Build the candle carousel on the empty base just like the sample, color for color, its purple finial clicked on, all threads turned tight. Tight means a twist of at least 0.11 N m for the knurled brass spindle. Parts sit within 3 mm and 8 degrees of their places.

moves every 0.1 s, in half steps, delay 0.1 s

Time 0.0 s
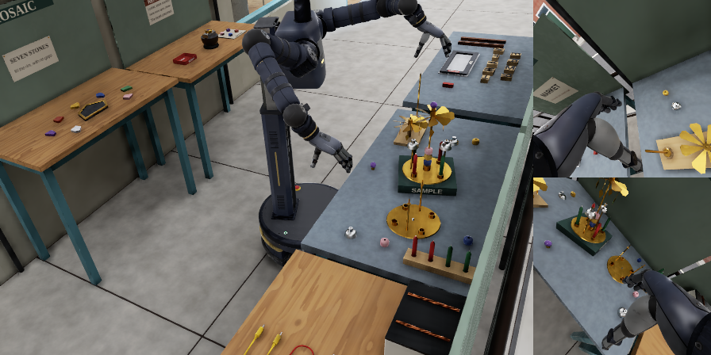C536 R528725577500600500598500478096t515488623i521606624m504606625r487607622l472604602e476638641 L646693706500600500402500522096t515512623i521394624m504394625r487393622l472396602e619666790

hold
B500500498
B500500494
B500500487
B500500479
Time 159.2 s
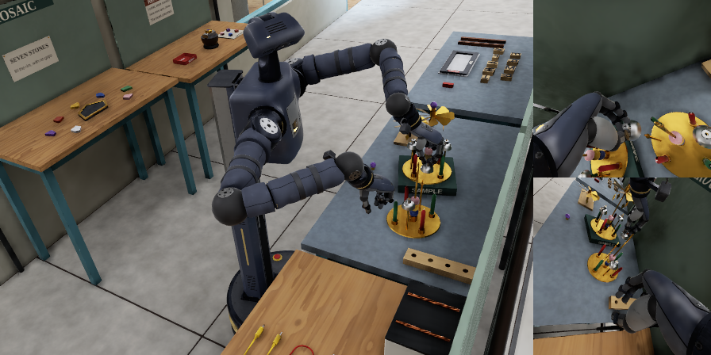C536 R550719512500600500584500555024t515527625i523566626m506565625r490541565l478539559e456682480 L604725567500600500402500521003t515463624i524442625m506448624r490457556l478458551e586664653

L491546496e501518487
L498536499
L499518502i498509497m500501500
Lt500491497
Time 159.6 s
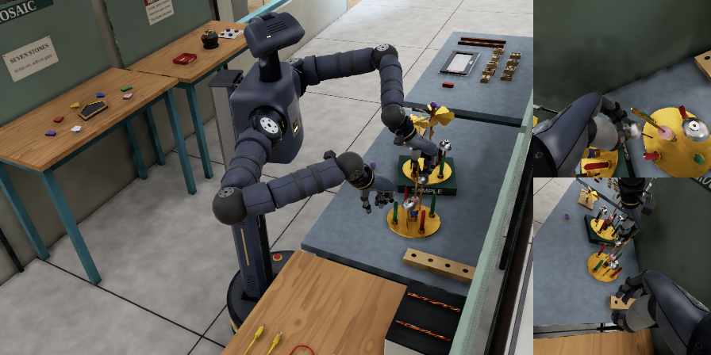C536 R551719512500600499584500555024t515527625i523566626m506565625r490541565l478539559e455681480 L602733566500600500402500522003t515463624i524442626m506448624r490457556l478458551e586667651

hold
Li498509496
hold
hold
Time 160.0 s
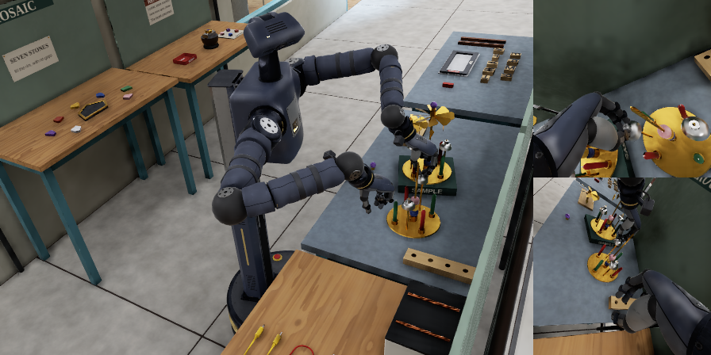C536 R551719512500600499584500555024t515527625i523566626m506565625r490541565l478539559e455681480 L601733566500600500402500522003t514463624i524442625m506448625r490457556l478458551e586668651

L503498499
hold
hold
Lt502491497
hold
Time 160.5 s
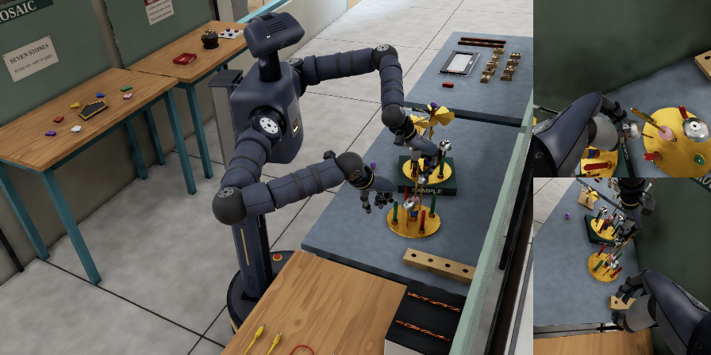C536 R551719512500600499584500555024t515527625i523566626m506565625r490541565l478539559e455681480 L602733566500600500402500522003t514463624i524442625m506448625r490457556l478458551e586668651

hold
L499504502
L499510502
L500512500
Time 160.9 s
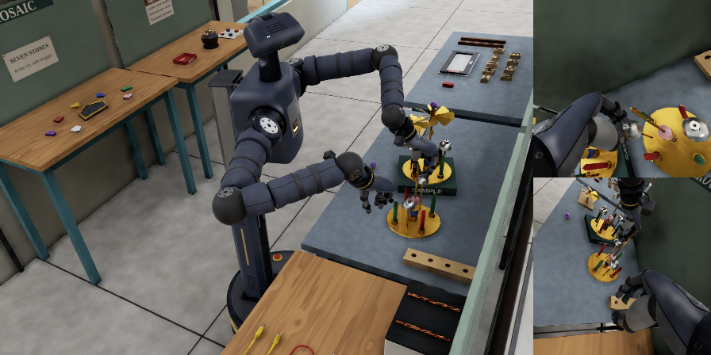C536 R551719512500600499584500555024t515527625i523566626m506565625r490541565l478539559e455681480 L602734566500600500402500522003t514463624i524442625m506448625r490457556l478458551e586668651

L500512500
L500512500
L499512502
L499510502
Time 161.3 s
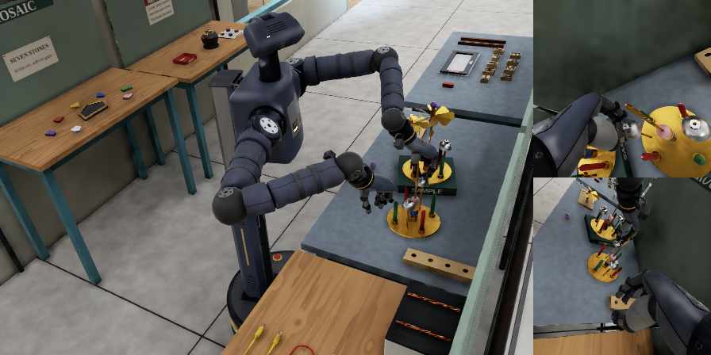C536 R551719512500600499584500555024t515527625i523566626m506565625r490541565l478539559e455681480 L602736566500600500402500522003t514463624i524442625m506448625r490457556l478458551e586670650

L500510500
L500510500
L500510500
L500510500
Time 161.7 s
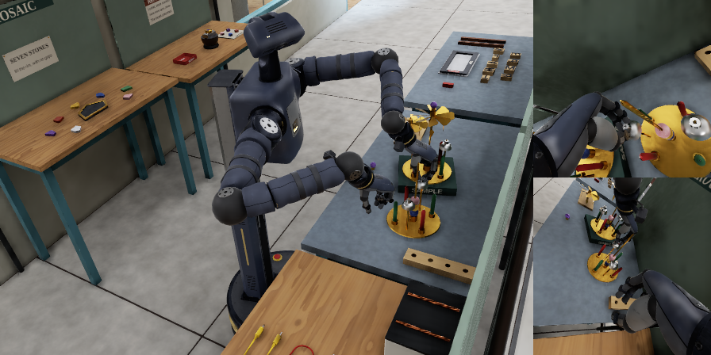C536 R551719512500600499584500555024t515527625i523566626m506565625r490541565l478539559e455681480 L602739566500600500402500522003t514463624i524442625m506448625r490457556l478458551e586671650

L500510500
Lt503491497
L500502500
hold
